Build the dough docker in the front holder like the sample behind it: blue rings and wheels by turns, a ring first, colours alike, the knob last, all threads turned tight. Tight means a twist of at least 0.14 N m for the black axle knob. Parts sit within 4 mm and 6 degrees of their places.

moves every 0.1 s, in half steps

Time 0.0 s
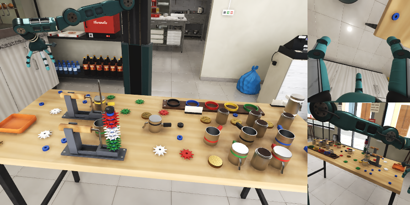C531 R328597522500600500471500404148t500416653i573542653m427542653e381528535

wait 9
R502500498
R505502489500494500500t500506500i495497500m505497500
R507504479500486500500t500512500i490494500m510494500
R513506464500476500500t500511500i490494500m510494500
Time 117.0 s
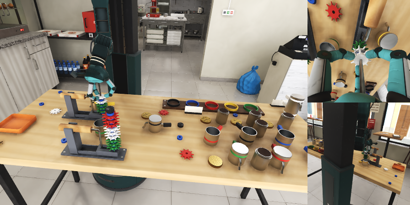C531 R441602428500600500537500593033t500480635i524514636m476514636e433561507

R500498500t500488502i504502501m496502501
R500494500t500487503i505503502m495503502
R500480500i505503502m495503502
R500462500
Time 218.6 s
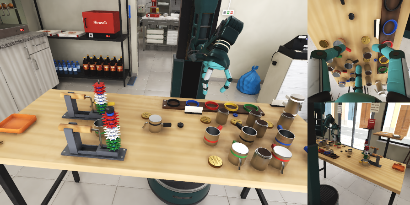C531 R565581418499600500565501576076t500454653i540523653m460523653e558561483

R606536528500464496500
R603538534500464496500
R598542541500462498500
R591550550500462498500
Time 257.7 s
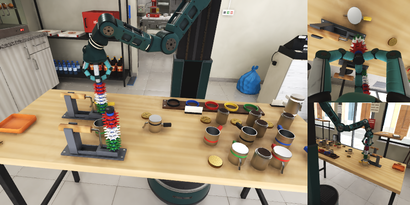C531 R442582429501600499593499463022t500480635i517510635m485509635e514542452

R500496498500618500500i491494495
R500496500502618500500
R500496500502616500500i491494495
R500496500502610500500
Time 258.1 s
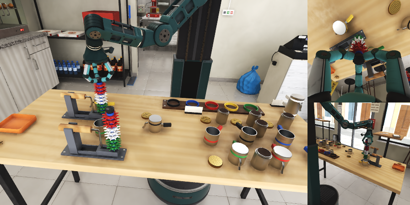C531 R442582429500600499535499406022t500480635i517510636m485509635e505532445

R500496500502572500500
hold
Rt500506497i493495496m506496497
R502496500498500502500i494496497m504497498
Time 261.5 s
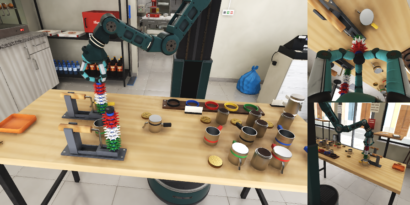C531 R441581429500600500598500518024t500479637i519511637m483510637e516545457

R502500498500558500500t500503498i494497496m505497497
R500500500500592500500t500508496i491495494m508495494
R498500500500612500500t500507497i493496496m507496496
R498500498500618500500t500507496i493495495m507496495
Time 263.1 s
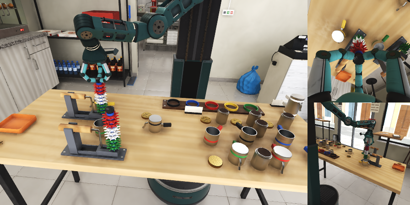C531 R441582429500600500504500400022t500480636i517510636m484509636e500525443

R500496498
hold
hold
R502498500
hold
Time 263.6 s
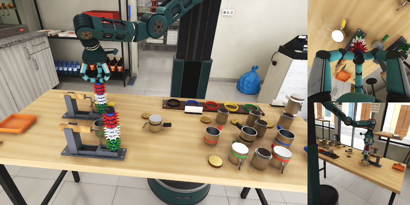C531 R441582428500600500504500400022t500480636i517510636m484509636e500525443

Rt500503498i497498498m503498498
R504496502500498500500t500499500i499500500m501500500
R504496502500492502500i501500500m499500500
R504496502500486502500t500498500i501501500m499501500
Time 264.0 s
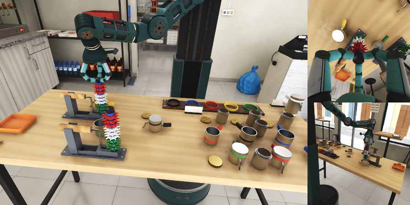C531 R441581429500600500508500400025t500478636i518510637m483510636e500526443

R502498500500462500500
R502500500500424500500
R502500500500394500500m500500499
R502500500500384500500
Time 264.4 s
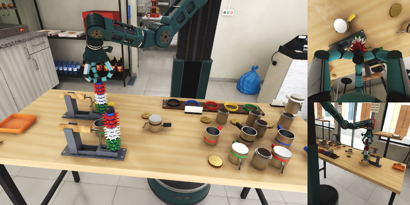C531 R442581429500600499559499420027t500477636i519511636m482510636e507535446

R502500500500382500500
R502500502500382500500
R502500502500384502500
R500500502500384502500
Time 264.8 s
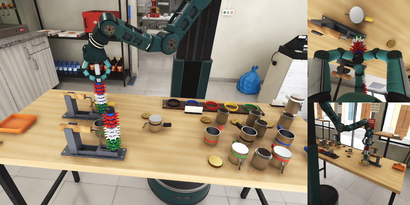C531 R442581429500600500599500489027t500477636i519511636m482511636e515544453

R500500502500408502500
R500500502500450500500t500501500
hold
hold
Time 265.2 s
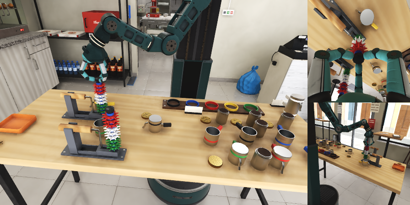C531 R442581429500600500598500522027t500477636i519511636m482511636e516546457

hold
R500500500
Ri498499500m501499501
R500502500500502500500i496498500m503498501
R500502500500506500500
R500502498500512500500t500502499i498499498m502499498
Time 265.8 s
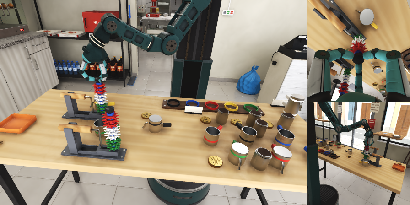C531 R442581429500600500598500519025t500477636i517510637m483510637e516545457

R498502500500524500500t500505498i495497496m505497496
R498502500500558500500t500508496i491495493m509495493
R500502500502592500500
R500500498502612500500
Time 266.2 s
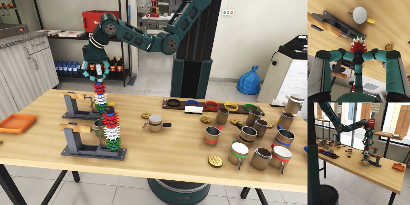C531 R442581429500600500598500482022t500479635i517510635m483510635e515544454

R500500498500616500500
R500500498500618500500
R500500500502618500500
R500500498502618500500
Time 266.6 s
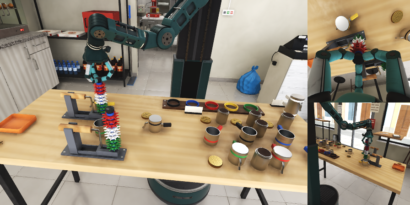C531 R442581429500600500553500415022t500480635i516510635m483510635e507535446

R500500500500610500500
R500498502500572500500
hold
R500498500500504500500
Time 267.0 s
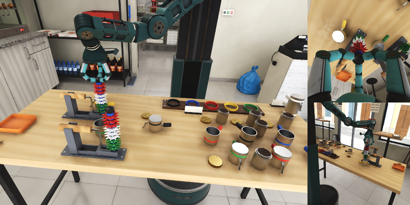C531 R441581429500600500503500400022t500480635i516510635m483510635e500526443

hold
hold
R502500498500498500500t500505497i494496496m507496496
R500500496500494500500t500502499i498499499m502499499
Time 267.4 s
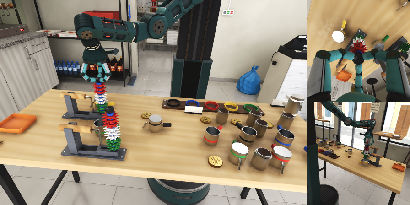C531 R441581429500600500504500400022t500480636i516510635m483510635e500525443

R502500498498488500500t500499500i501500500m499500500
R502500498498476500500t500499500
R502500500500442500500t500499500i501500500m499500500
R500500498500406500500
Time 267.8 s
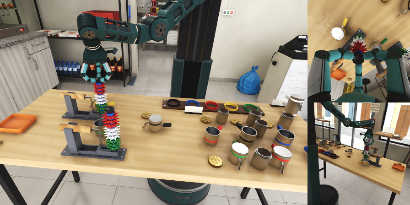C531 R441581428500600499524499403026t500478636i518510636m482511636e503529444

R500500500500386500500
R502500502500382500500
R502500502500384500500i500500499
R502500502500382500500
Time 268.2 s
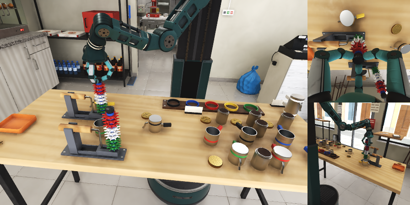C531 R442581428501600500587499451026t500478636i518510636m482511636e512541450

R500500502500384502500
R500500502500390502500
R500500502500428502500t500500499
hold
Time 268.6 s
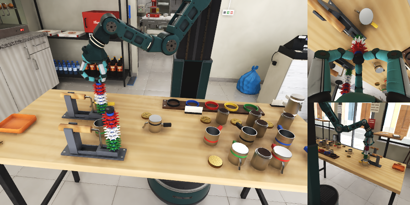C531 R441581429500600500598500519027t500477636i518511635m481511636e516545457

hold
hold
Ri499500500
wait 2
R502502500i499500501
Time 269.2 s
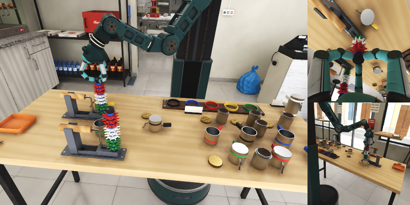C531 R442581429500600500598500521027t500477635i518510635m481511636e516546457

Rt500500501
hold
R500500500
Rt500500501i498499501m502499501
R500500502500502500500i496498501m503498501
R500500502500504500500i500500501
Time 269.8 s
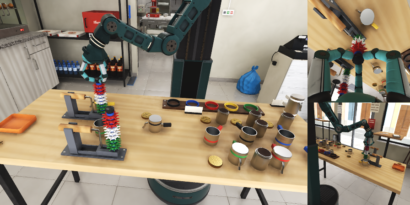C531 R442581429500600500598500521026t500477637i517510637m482510637e516546457

R498500502500510500500t500503499i498499498m502499498
R498500500500522500500t500506497i494497495m506497495
R498500500500558500500t500508496i491495493m508495494
R500500498500594498500t500505497i493496496m506496496
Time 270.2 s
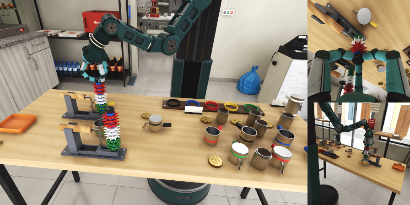C531 R442582429500600500600500501023t500479636i516509636m483510636e516545456

R500498498500614500500
R500498498502618500500t500505497i493496496m507496496
R498498500502618500500t500507496i492496495m508495495
R498498500500616500500i492495494m509495494
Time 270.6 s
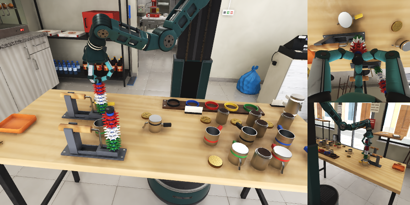C531 R442582429501600500570499429022t500479636i516509636m483510635e510538448

R498498500500618500500
R498496500502610500500
R500496502502572500500
hold
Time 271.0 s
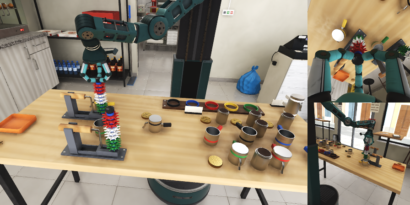C531 R441582429500600500506500400022t500479636i515509635m484510635e500526443

hold
R502496500500500500500
hold
R500498500t500506497i494497497m506496497
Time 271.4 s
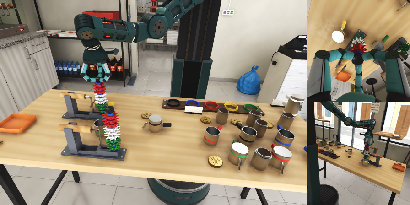C531 R442582429500600500504500400022t500478636i515509635m483510635e500525443

R500498498500498500500t500502499i498499499m502499499
R500496498500496502500t500499500i501500500m499500500
R500496500500490502500t500499500
R500498500500476500500t500499499i501500499m499500499
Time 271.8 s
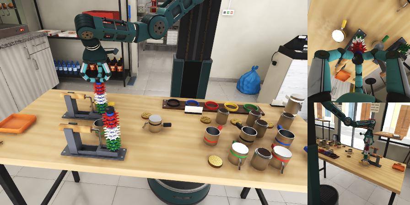C531 R441581429500600500507500400025t500477637i517510636m482510636e501526443

R500498498498442500500
R500500498498406500500
R502500502500388500500
R502500502502384500500
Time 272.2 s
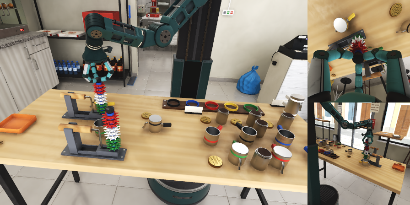C531 R441581428500600499560499420027t500476636i518510635m482510635e508536447

R502500502502384500500
R500502502500382500500
R500502502500382500500i499499499
R500500502500390502500
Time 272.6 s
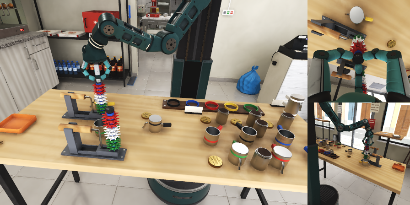C531 R442581428501600500599499489027t500476636i517510635m482511635e515544454

R500498502500430502500t500501500
R498500502498472500500
hold
R500500500500500500500
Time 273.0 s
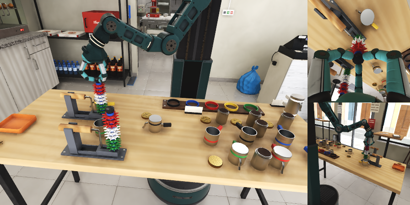C531 R441581429500600500598500521026t500477636i517510635m481511635e516545457

Ri499500500
hold
Rt500503501i502501502m499501502
R502502500500502500500t500505501
R502504500500504498500t500500501i501500501m499500501
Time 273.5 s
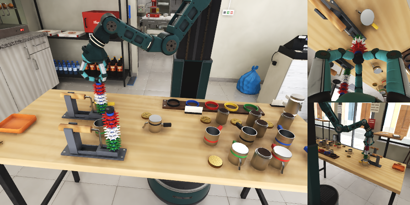C531 R441581429500600500598500520026t500479637i518510636m481511636e516545457

R502504500500510498500t500502498i496498498m504498498
R502502500500524500500t500504497i491495495m508495495
R502500498500558500500t500506496m509495494
R502500498500594500500m507496496
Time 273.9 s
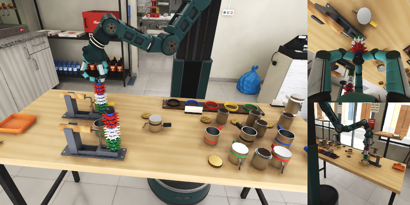C531 R442582429501600500600499501023t500480636i516509635m483510635e516545456

R500498498500612500500m507496496
R500498498500616500500t500506497i492495495
R498498500502618500500
R498498500502618500500
